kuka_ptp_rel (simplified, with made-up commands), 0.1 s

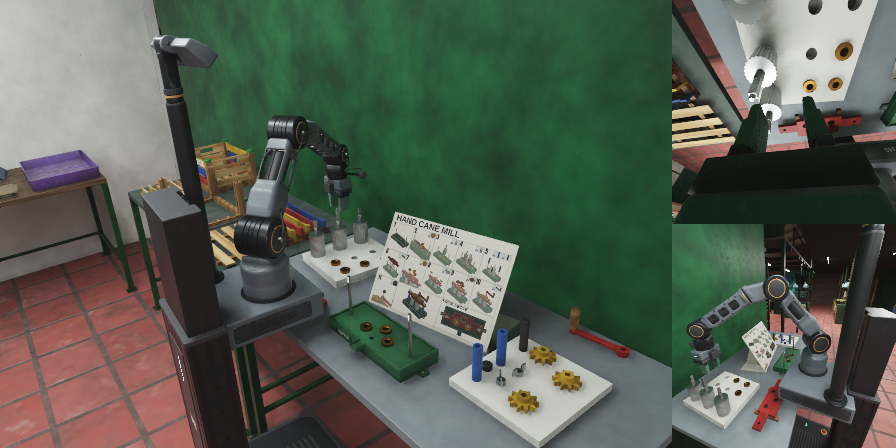R joints -34 34 89 0 58 30, 476 282 221, -1 -1 -100, 8 -100 1, 44. Torso joints 577. Base. Camera -403 -1252 918, 45 80 -40, 85 -51 -7

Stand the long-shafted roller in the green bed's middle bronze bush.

PTP_REL {A1 -0.62, A2 1.39, A3 -2.07, A4 0.12, A5 0.44, A6 0.93}
GRIP(28.3)
